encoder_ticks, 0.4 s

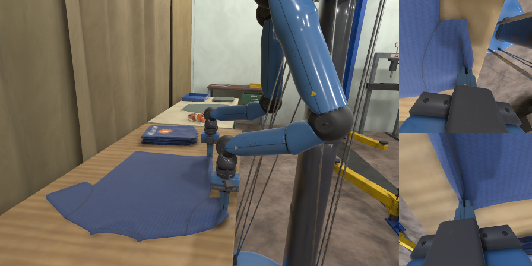R joints 20 -12 91 0 -80 -114, 336 -307 32, -1 1 -100, 100 6 -1, 4. L joints -27 -35 106 0 -72 -60, 187 166 36, 0 0 -100, -100 -7 0, 4. Torso joints 831. Base. Camera 94 938 535, 23 -93 -29, -97 -24 2
2281,1916,3084,2053,1141,750,4,1746,1652,3258,2044,1234,1370,4,831,0,0,2048

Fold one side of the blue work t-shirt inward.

2276,1926,3070,2052,1142,755,3,1761,1660,3252,2046,1228,1354,3,831,-90,-6,2048
